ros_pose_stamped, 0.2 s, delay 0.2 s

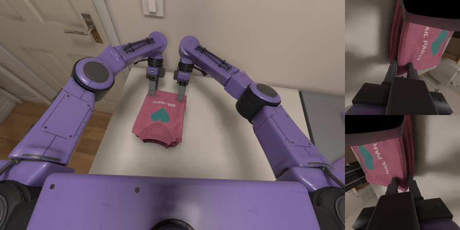R 512 -24 884, -54 10 -84, 82 -15 -55, 30. L 535 109 883, -54 10 -83, -82 15 55, 30. Base. Head 2 63. Camera 113 2 1470, 45 2 -89, 4 -100 0
right_pose: {position: {x: 0.5116, y: -0.0243, z: 0.8838}, orientation: {x: -0.736, y: -0.614, z: 0.181, w: 0.221}}
right_gripper: {position: 0.0304}
left_pose: {position: {x: 0.5355, y: 0.1093, z: 0.8831}, orientation: {x: 0.612, y: -0.736, z: -0.222, w: 0.183}}
left_gripper: {position: 0.0298}
base: {forward: 0.0000, left: 0.0000, turn_left: 0.000}
head: {pan: 0.035, tilt: 1.100}

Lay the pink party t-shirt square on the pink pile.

right_pose: {position: {x: 0.5264, y: -0.0272, z: 0.8853}, orientation: {x: -0.743, y: -0.620, z: 0.160, w: 0.196}}
left_pose: {position: {x: 0.5504, y: 0.1064, z: 0.8854}, orientation: {x: 0.619, y: -0.744, z: -0.196, w: 0.161}}
base: {forward: 0.0001, left: 0.0000, turn_left: 0.000}
